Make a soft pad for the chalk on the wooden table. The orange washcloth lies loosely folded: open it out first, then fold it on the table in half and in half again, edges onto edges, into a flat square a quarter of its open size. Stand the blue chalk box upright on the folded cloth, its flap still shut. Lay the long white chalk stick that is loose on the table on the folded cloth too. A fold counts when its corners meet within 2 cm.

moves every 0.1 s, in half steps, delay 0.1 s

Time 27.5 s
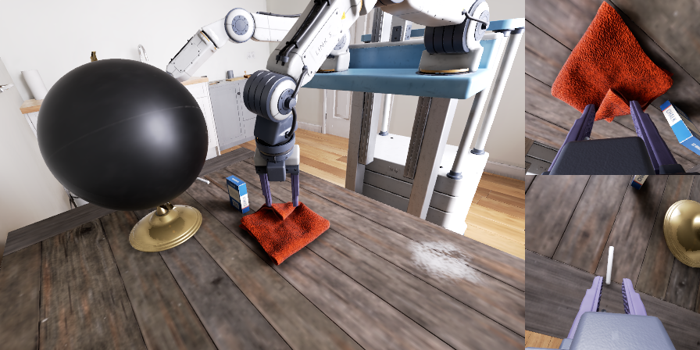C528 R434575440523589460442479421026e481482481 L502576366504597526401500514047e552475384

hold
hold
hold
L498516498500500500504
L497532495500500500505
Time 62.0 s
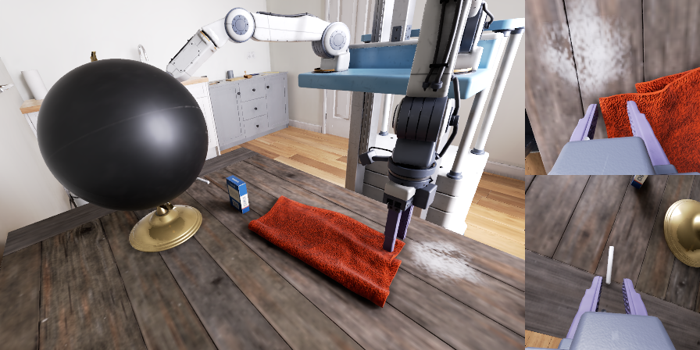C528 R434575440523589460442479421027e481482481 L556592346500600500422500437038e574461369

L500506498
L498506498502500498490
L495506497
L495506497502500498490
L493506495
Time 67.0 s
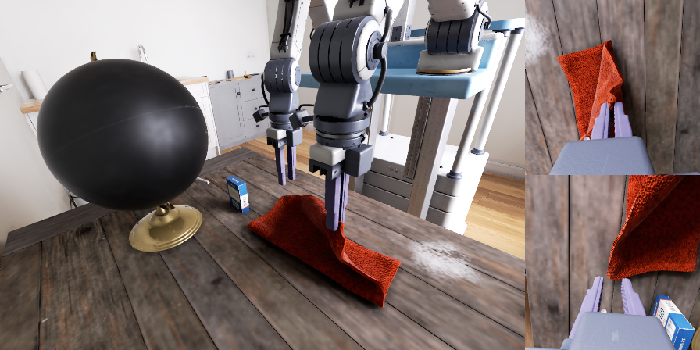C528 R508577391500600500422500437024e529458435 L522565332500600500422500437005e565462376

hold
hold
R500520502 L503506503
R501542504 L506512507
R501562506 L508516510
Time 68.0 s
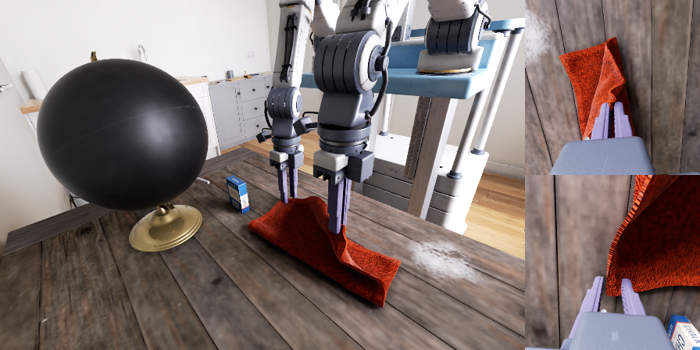C528 R508592392500600500422500437024e527468430 L524569334500600500422500437005e565461376

R498504498
R498506500502500500492
R496504499502500500500
R496506499
R495506497500500500495
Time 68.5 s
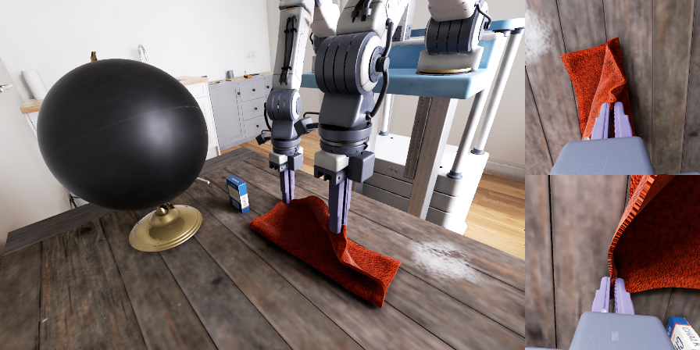C528 R508592391500600500422500437006e526469430 L524569334500600500422500437005e565461376

R495504497
R496504499
hold
hold
hold
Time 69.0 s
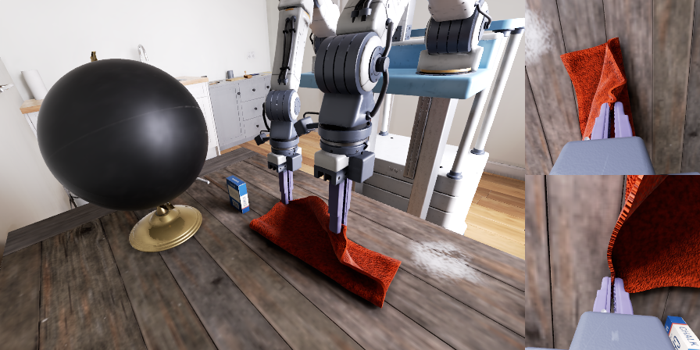C528 R507592390500600500422500437004e526469430 L524569334500600500422500437005e565461376

R495484495 L507498494
R488462490 L513494487
R478432482 L522488479
R472416477 L527484475
R464414469497500503500 L529486473
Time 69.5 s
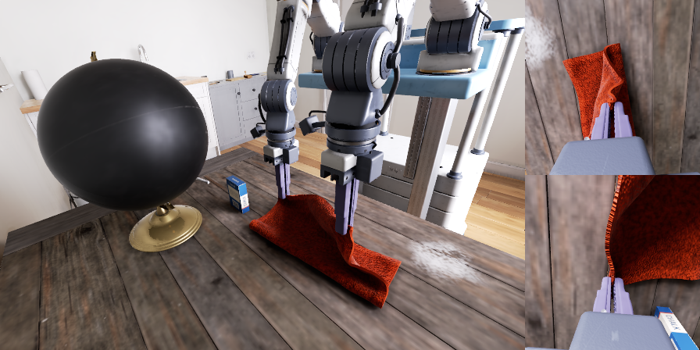C528 R504582388500600500422500437004e526464433 L527567331500600500422500437005e568460375

R460422466495500505500 L527488473
R452432461494500508500 L523490472
R450442458494500510500 L519490473
R452452460494500510500 L517492476
R457462465494500510500 L516494480
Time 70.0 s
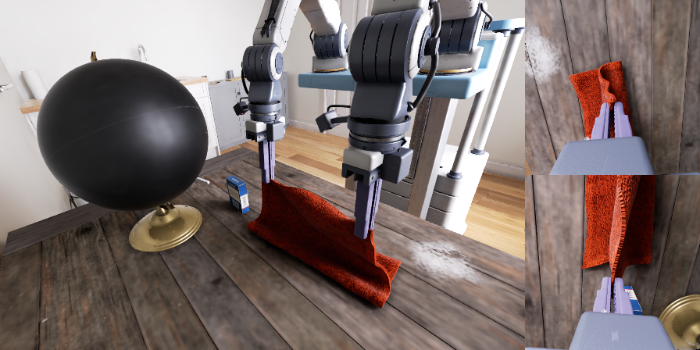C528 R493567379494600495422493437004e525461435 L532565325500600500422500437005e571460372

R472476476 L510496488
hold
hold
hold
hold
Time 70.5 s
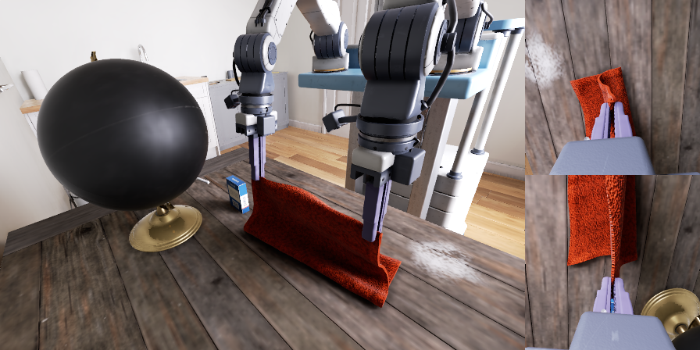C528 R490564376492599494423490437004e525462435 L533564324500600500422500437005e572460371

hold
hold
hold
hold
R498496500 L490478494
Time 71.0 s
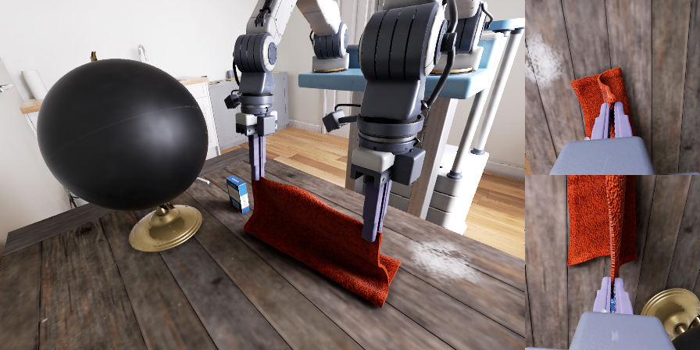C528 R490564376492599494423490437004e525462435 L533564324500600500422500437005e572460371

R498494500 L478458486
L465444479
L458452477
R500504502 L459490474
R503512505 L469532478
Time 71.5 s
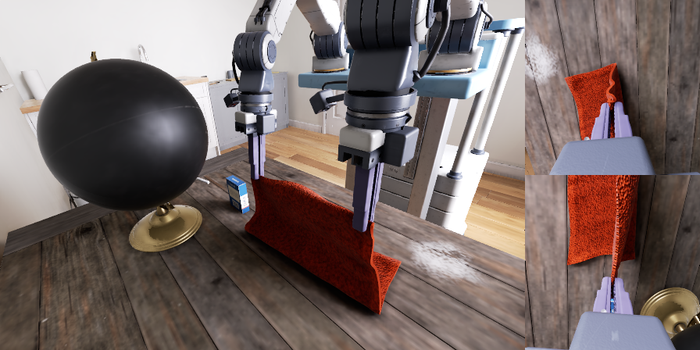C528 R490563376492599493423490437004e525461435 L526556320500600500422500437005e569463371

R508524510503500497500 L495560495
R516534517505500493500 L522566514
R521538522506500490500 L543558529
R524540523506500492500 L555554537
R524544523506500492500 L556550539
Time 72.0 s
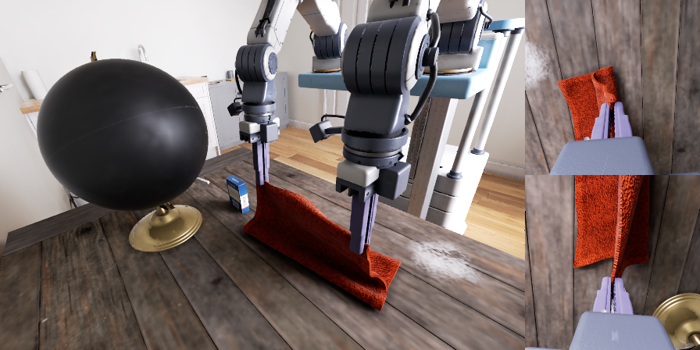C528 R493570379497600497422495437004e524464434 L530569323500600500422500437005e569465370

R526544523507500494500 L553550537
R524546523505500495500 L546550531
R526546523 L539550528
R524548523 L534550525
R526548523 L531548522
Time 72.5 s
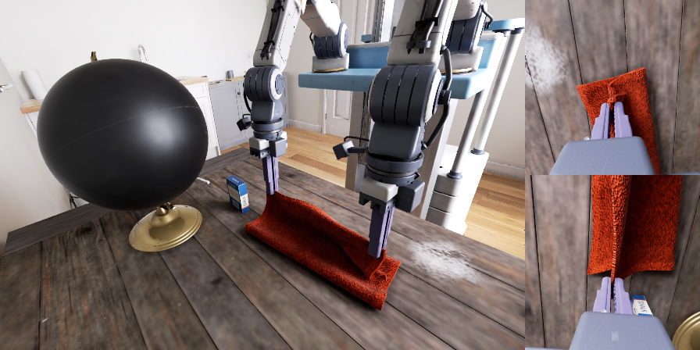C528 R499581384500600500422500437004e524467432 L540580330500600500422500437005e571463369

R523546521 L529548520
R523542519 L525544519
R513530513 L517530513
hold
hold
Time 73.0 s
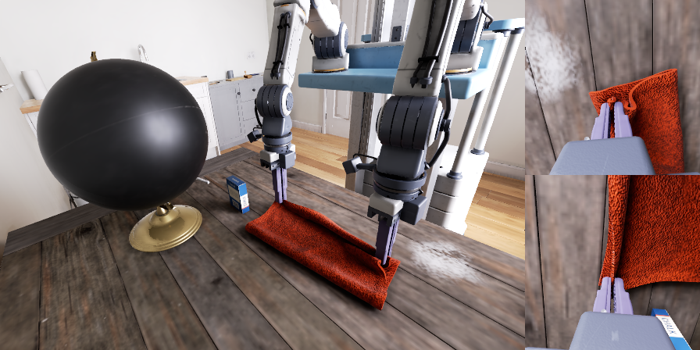C528 R503589388500600500422500437004e525469431 L545588334500600500422500437005e571465368

R500500502
hold
hold
hold
hold
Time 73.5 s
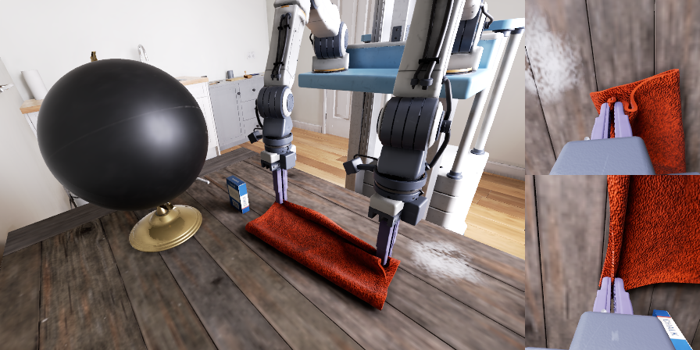C528 R503589388500600500422500437004e525469431 L545588334500600500422500437005e571465368

R493482497 L492474494
R488464492 L483444487
R482442486 L473410481
R480430482 L467392479
R474426477500500502500 L462384476
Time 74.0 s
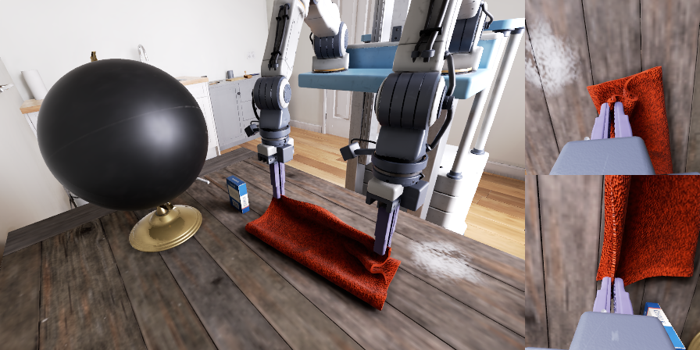C528 R501581386500600500422500437004e525466433 L541576331500600500422500437005e573459371

R472430476498500502500 L460386476
R469438470497500505500 L460392476
R466444469495500505500 L460398476
R466450469494500508500 L457410473498500502500
R469458470494500508500 L455428471497500505500
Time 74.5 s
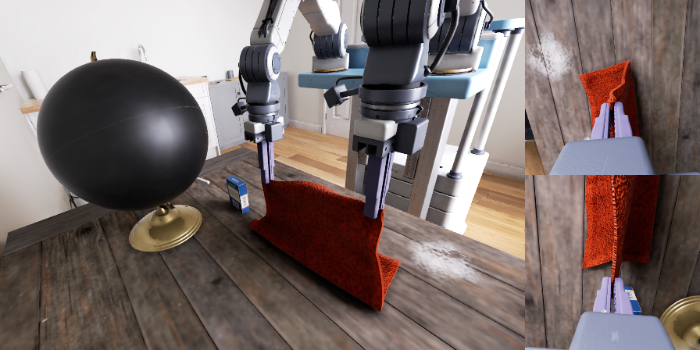C528 R494567379497600497422495438004e525462435 L532552326500600500422500437005e574453375

R477472479495500507500 L452470468494500508500
R486488485497500505500 L451512464489500513500
R492500492497500505500 L450540462487502517500
R495504495 L452550461486502518500
R495504497497500503500 L455554465486500518500
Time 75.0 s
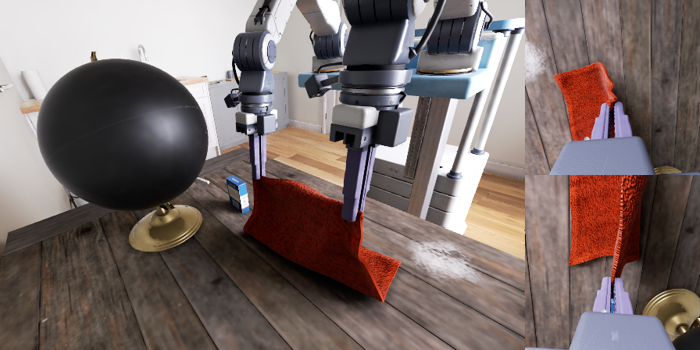C528 R490564376493600494422491438004e525462435 L522553318491599493423488438005e571458373

R495504497 L456556467486500518500
R495504497 L459554472486500518500
L463550473487500515500
R498502498 L476534483
hold
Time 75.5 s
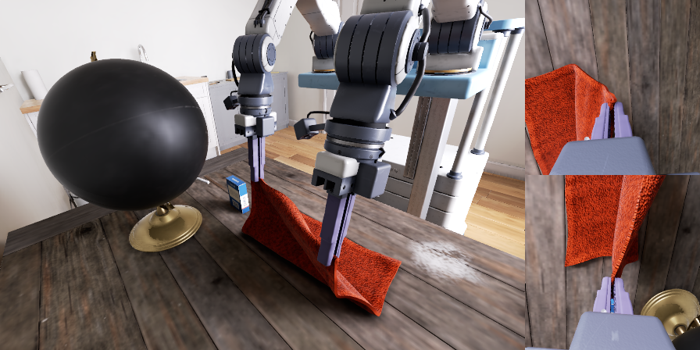C528 R490564375492599493422490438004e524462435 L513565312480596483425474440005e568466371

L497502497498500502500
hold
hold
hold
hold
